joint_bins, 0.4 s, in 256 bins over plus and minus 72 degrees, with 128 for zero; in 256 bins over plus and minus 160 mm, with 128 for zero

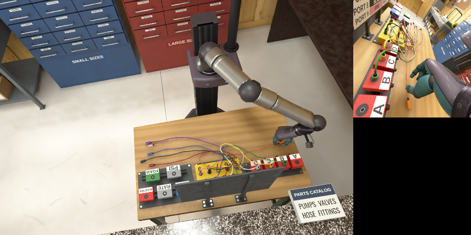R joints -21 80 51 54 114 -103 -5, 521 294 133, 8 -4 -100, -31 -95 1, 11, tips 15 28 124, 15 66 125, 6 43 74, -10 40 66, -21 39 60. Torso joints 855. Base. Camera 1012 -174 1408, -51 -4 -86, 12 99 -12

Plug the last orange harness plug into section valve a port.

138 139 141 114 154 127 149 30 128 128 128 128 128 128 128 128 128 128 128 128 128 128 128 128 128 128 128
